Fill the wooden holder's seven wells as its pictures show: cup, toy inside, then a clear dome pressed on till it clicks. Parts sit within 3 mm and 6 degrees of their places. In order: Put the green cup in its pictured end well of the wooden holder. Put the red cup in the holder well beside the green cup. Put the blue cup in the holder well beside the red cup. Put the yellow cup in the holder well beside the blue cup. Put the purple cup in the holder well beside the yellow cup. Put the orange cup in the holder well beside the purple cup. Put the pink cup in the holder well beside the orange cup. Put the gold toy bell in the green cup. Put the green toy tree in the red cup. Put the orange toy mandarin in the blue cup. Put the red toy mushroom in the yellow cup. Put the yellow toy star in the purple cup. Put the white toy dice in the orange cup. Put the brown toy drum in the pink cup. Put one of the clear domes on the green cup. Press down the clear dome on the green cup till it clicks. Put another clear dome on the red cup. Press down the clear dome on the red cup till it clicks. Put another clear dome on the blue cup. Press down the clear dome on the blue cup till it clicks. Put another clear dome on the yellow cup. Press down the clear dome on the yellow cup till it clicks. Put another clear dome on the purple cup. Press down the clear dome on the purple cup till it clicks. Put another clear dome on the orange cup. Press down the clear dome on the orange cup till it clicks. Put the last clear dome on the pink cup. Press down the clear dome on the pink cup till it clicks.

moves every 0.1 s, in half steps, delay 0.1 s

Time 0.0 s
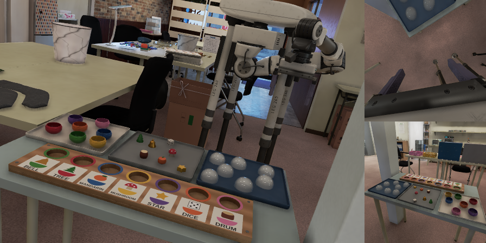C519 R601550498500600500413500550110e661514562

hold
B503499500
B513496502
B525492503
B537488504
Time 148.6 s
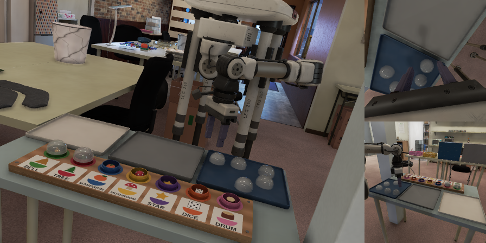C519 R543587465499600500459500591059e621527516

R517526507501508498500e508514513
R503514502e500504500
R500504500
hold
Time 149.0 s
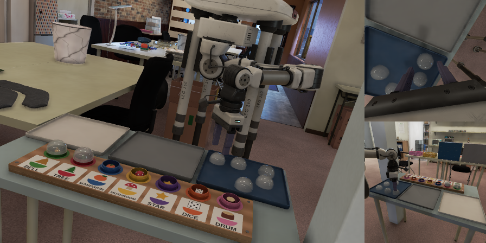C519 R546592466500600501464499593059e622529517

hold
hold
R500512500
R500524500500500500497
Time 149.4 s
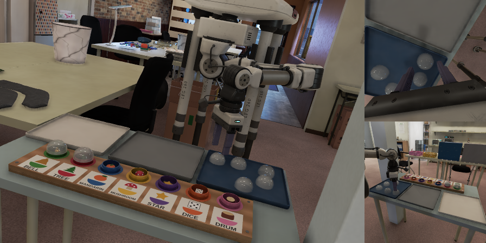C519 R547592466500600501464499593059e622529517

R500532500
R500532500
R500530500
R500524500
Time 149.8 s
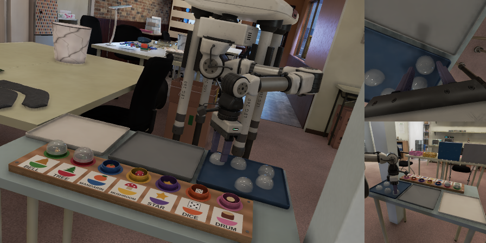C519 R546599466500600501464499593056e622533517

R500514500
R500506500
hold
R500502500
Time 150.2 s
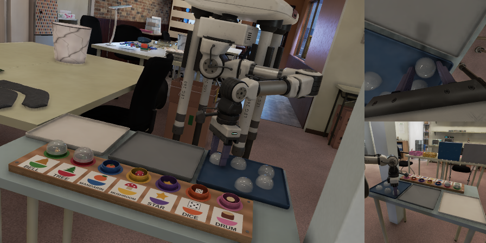C519 R546602466500600501464499593056e622535517

R500500500500500500497
R500500500
hold
R500500500500500500497
hold
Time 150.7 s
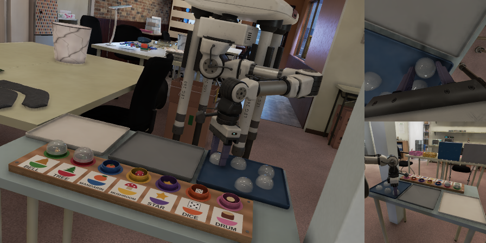C519 R546602466500600501464499593050e622535517

R500500500500500500497
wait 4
R500486500
R498468499
R487446494e492466490
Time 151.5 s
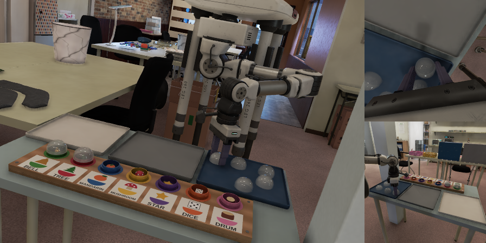C519 R546601466500600501464499593049e622534517

R473432486e484456477
R450438470500494500500
R429456458500488500500
R418474450500482500500
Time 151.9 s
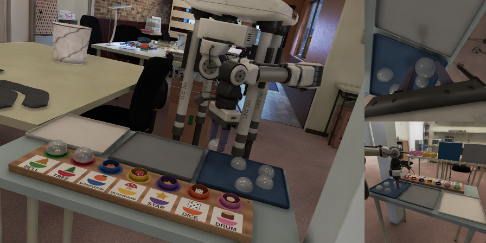C519 R541588463500600500463500593049e618527511

R413486447500480500500
R412496448500480500500e428488421
R412500448499480502500e426490429
R413500447497480500500e424494435
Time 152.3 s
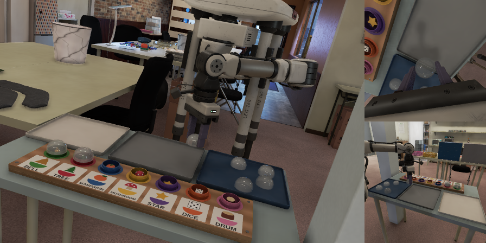C519 R522584452500600501450499587049e603524493

R415500448498480499500e419496438
R413498449500482500500e417498444
R413500449499482502500
R413502447499480502500
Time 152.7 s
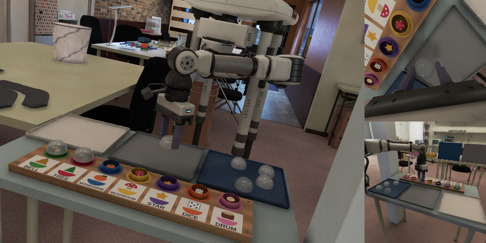C519 R503584441501600501438500578049e585523479

R413502447497480500500
R415506448497480500500e405502465
R418510450500480500500
R429518455499480502500
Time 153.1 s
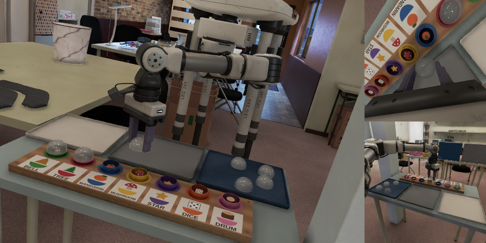C519 R484585430501600500427500568049e565524470

R442526464497482500500
R466526479498486499500
R485520490500492500500
R496512495499496502500
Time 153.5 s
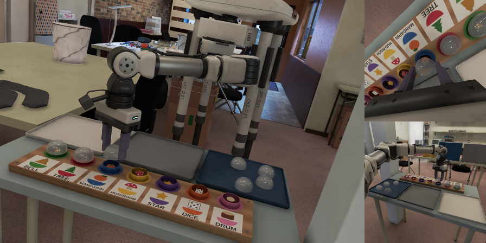C519 R471590423501600500418501558049e550528466

hold
hold
hold
hold
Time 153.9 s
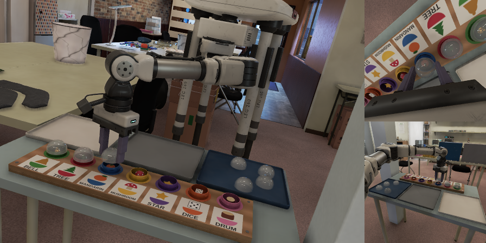C519 R471591422501600500417500556049e550529466

hold
R502510501500500500496
R502516501500500500509
R500516500
R500510500e500498500
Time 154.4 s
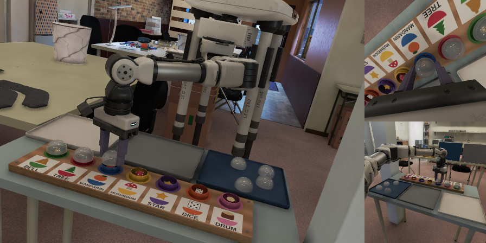C519 R471593422501600500417501556049e550530466

hold
hold
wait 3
R499502502
R499504502
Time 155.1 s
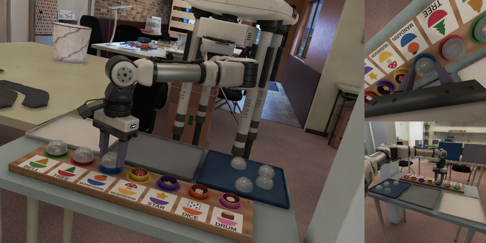C519 R471594422501600500417500556049e550530466

R500506500
R500504500
hold
hold
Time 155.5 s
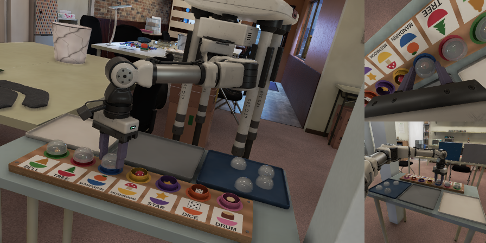C519 R471595422501600500417500556049e550530466

R500500500500500500510
R500500500500500500508
hold
hold
hold
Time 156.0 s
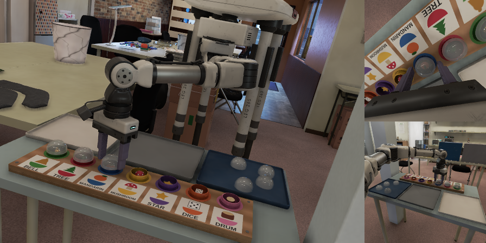C519 R471595422501600500417501556057e550530466

hold
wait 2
R500480500
R500464500500500500460
R500464500500500500460
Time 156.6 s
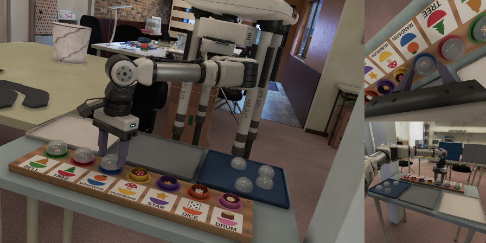C519 R471592422501600500417500556057e550530466

R501478498500500500460
R500490497
R500496500500500500462
hold
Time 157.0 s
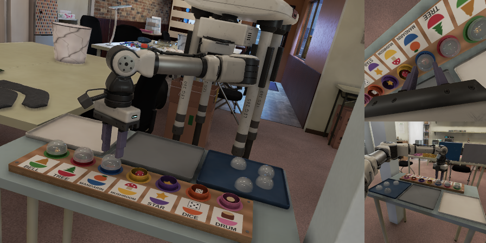C519 R471588422500600500417500556030e550528466

R500500500500500500477
hold
hold
hold
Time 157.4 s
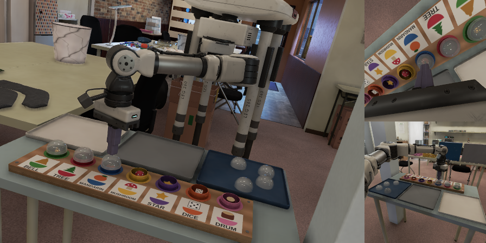C519 R471588422501600500417501556000e550527466

R500502500
R500506500
R500510500
R500510500
R500506500
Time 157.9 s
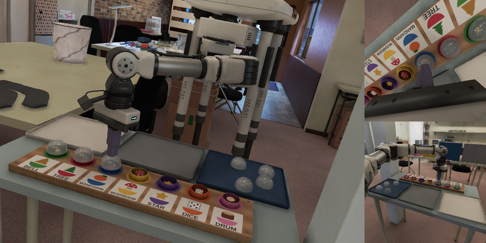C519 R471589422500600500417500556000e550528466

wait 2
R500516500
R500526500e498506499
R500534500
R500538500
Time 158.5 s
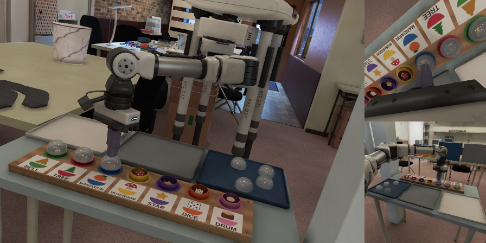C519 R471590422500600499417500556000e550528466

hold
hold
R500526500
R500512500
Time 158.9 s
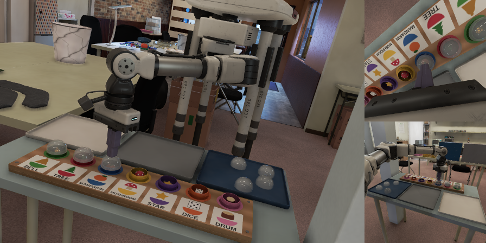C519 R471590422500600499417501556000e550528466

R500506500
R500504500
R500502500
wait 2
R507490500500498500540
R518478503500498500540
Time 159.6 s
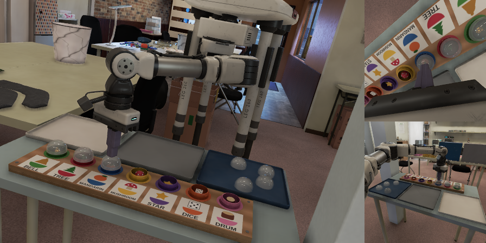C519 R471590422501600500417500556000e550528466

R548470504500498500540e546480510
R580472507500496500540e573478517
R600482511500496500540e590484524
R606492513500498500534e591486530
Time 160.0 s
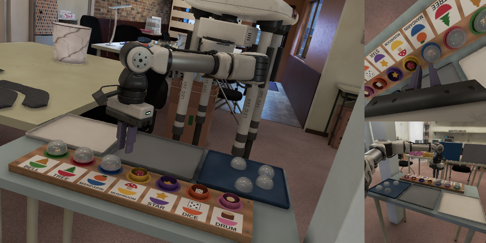C519 R481584423501600500416501554025e560525468

R608496512502498501500
R610498513503496500500
R608502512e582496543
R608502512500498500500
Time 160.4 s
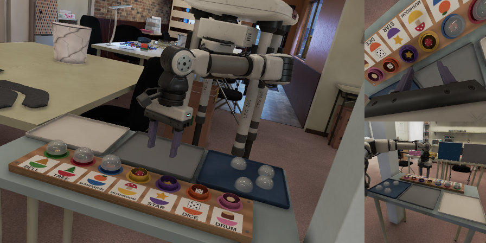C519 R504583425500600500415500552059e580523476

R610500511500496500500
R610500511e572498555
R608502512501498498500
R608504512501496498500
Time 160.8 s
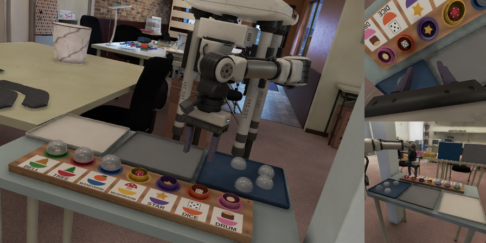C519 R528583428500600500414500551059e597523487

R607510511
R604516512500498500500e552506558
R588526510500498500500
R568534508500496500500
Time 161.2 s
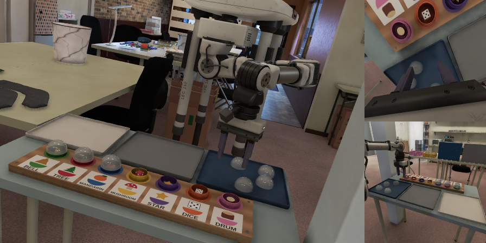C519 R551585430500600500413500549059e610524500

R541534504
R518526503
hold
R500504500
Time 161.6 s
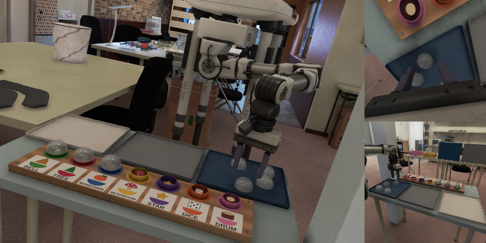C519 R561592431500600500412499547059e615528505

hold
hold
hold
R500512500
R500524500500500500497
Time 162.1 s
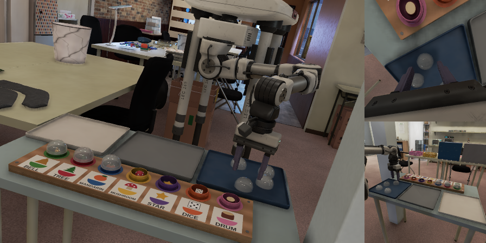C519 R561592431500600500412500547059e615528505

R500532500e500510497
R500534500
R501530498
R500524500
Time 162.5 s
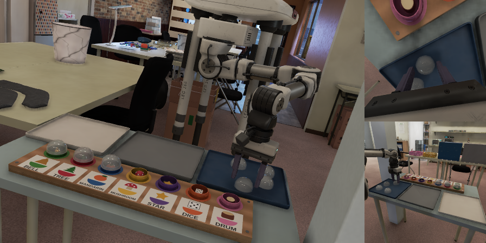C519 R561599431500600500412500547056e615531505

R500514500
R500508500
hold
hold
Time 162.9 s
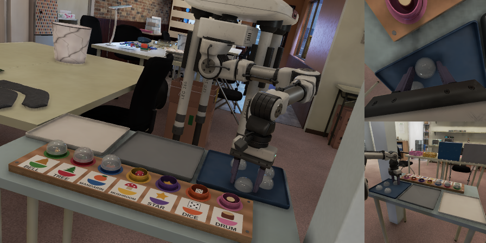C519 R561602431500600500412500547056e615533504

R500500500500500500497
R500500500500500500496
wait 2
R500500500500500500497
hold
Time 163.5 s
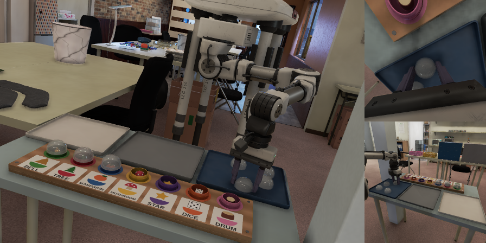C519 R561602431500600500412500547051e615533504

R500500500500500500497
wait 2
R500484500
R496466499
R479444495e490468490
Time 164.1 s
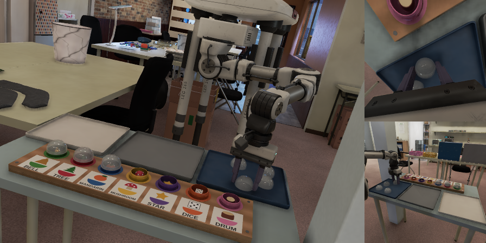C519 R561600431500600500412500547050e615533504

R457430492e477458477
R430436485
R411456481501498498500
R397476480
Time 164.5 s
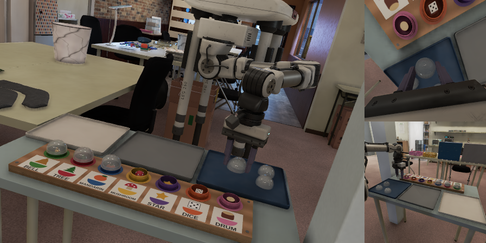C519 R550587429500600500412500547050e610526500

R393490479e437490439
R391496478e432494440
R391498478e428500442
R391502478e425500447
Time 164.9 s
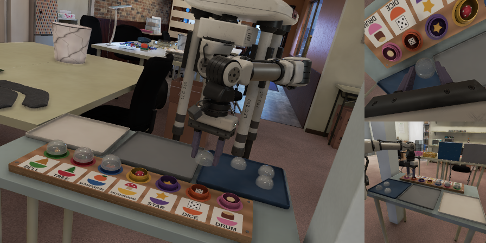C519 R526584424501600501412500547050e596524486

R393502479
R393504479
R396510478499498502500
R411520481e425510467
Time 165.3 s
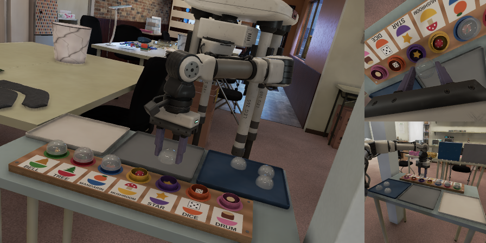C519 R503585420501600501411500546050e578525475

R430526485
R456524489
R479522495
R494512498
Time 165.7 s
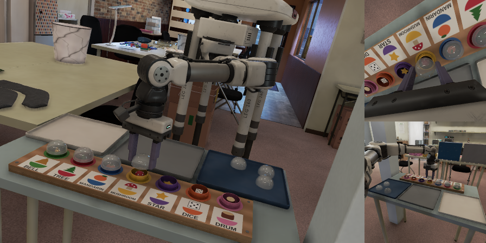C519 R490590417501600501411500546050e565527469

R500504500
hold
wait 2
R499508502500500500496
R499516502500500500509
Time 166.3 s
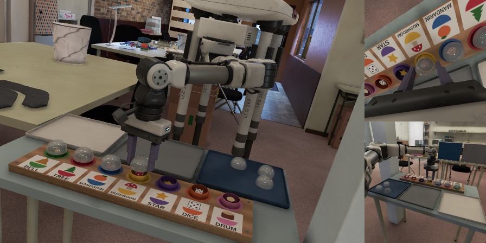C519 R489591417500600500411500546050e564528469

R500516500
R500510500
R500504500
hold
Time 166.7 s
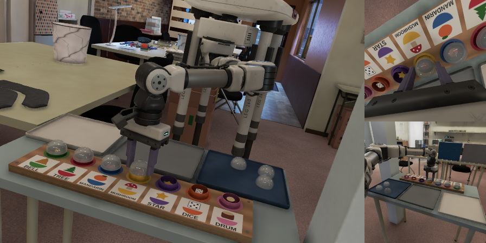C519 R489594418500600500411500546050e564530469

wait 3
R500502500
R500504500
R500504500
R500504500
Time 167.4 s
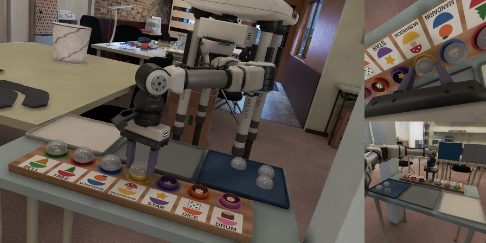C519 R489595417500600500411500546050e564530469

hold
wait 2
R500500500500500500510
R500500500500500500507
hold
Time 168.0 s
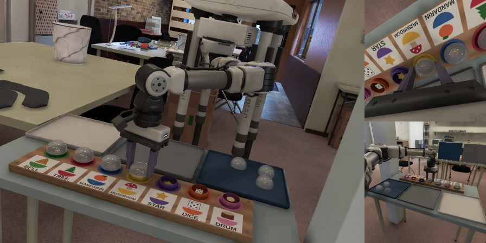C519 R489595417500600500411500546050e564531469

hold
hold
hold
hold
